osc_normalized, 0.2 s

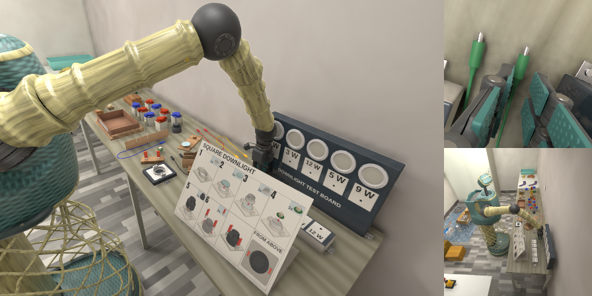R 847 -282 34, 6 7 -100, 97 22 8, 20. Base. Camera 203 -853 685, 51 68 -53, 81 -58 4

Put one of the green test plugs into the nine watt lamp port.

[0.000, 0.002, -0.026, 0.000, 0.000, 0.000, 0.64, 0.000, 0.000, 0.000]
